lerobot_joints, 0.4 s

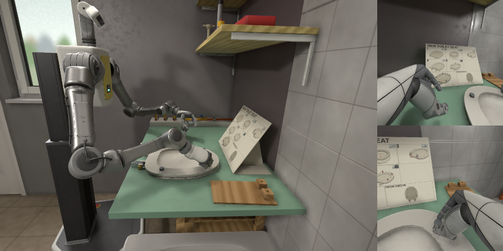R joints 1 36 -23 111 2 -55 92, 594 -316 828, 37 44 -82, 76 -64 0, 7, tips 16 34 135, 17 66 136, 7 49 69, -11 46 61. L joints 15 31 -38 113 23 -37 57, 601 58 900, 13 -69 -71, -96 10 -27, 21, tips 14 -26 134, 16 -77 135, 7 -47 80, -11 -43 71. Torso joints 780. Base. Camera 329 -1107 1281, 20 93 -30, 98 -21 2
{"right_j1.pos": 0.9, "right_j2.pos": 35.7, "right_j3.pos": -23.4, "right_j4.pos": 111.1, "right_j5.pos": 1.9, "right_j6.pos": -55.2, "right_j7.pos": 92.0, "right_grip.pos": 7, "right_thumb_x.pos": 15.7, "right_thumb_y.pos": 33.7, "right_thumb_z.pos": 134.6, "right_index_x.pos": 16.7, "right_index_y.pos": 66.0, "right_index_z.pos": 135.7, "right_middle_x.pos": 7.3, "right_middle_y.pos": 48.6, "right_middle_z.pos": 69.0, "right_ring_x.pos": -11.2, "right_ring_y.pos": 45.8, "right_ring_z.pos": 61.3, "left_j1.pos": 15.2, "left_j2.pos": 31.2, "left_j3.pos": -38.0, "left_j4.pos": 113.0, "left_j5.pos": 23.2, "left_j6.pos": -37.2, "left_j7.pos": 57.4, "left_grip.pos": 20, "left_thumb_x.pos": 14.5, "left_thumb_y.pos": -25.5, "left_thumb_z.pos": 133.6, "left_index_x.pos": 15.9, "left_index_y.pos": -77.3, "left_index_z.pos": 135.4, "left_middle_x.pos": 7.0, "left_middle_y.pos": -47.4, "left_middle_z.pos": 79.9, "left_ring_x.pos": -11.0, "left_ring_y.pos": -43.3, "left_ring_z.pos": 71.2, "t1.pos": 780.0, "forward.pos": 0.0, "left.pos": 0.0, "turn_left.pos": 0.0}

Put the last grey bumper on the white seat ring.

{"right_j1.pos": 0.8, "right_j2.pos": 35.6, "right_j3.pos": -23.4, "right_j4.pos": 110.8, "right_j5.pos": 1.7, "right_j6.pos": -54.8, "right_j7.pos": 91.9, "right_grip.pos": 9, "right_thumb_x.pos": 15.6, "right_thumb_y.pos": 31.7, "right_thumb_z.pos": 134.5, "right_index_x.pos": 16.6, "right_index_y.pos": 68.0, "right_index_z.pos": 135.6, "right_middle_x.pos": 7.3, "right_middle_y.pos": 48.6, "right_middle_z.pos": 68.9, "right_ring_x.pos": -11.2, "right_ring_y.pos": 45.5, "right_ring_z.pos": 61.1, "left_j1.pos": 15.2, "left_j2.pos": 31.2, "left_j3.pos": -38.0, "left_j4.pos": 113.0, "left_j5.pos": 23.2, "left_j6.pos": -37.2, "left_j7.pos": 57.4, "left_grip.pos": 20, "left_thumb_x.pos": 14.2, "left_thumb_y.pos": -24.9, "left_thumb_z.pos": 133.6, "left_index_x.pos": 15.6, "left_index_y.pos": -77.4, "left_index_z.pos": 135.4, "left_middle_x.pos": 6.9, "left_middle_y.pos": -47.4, "left_middle_z.pos": 80.0, "left_ring_x.pos": -11.0, "left_ring_y.pos": -43.4, "left_ring_z.pos": 70.7, "t1.pos": 780.3, "forward.pos": 0.0, "left.pos": -0.1, "turn_left.pos": 0.0}
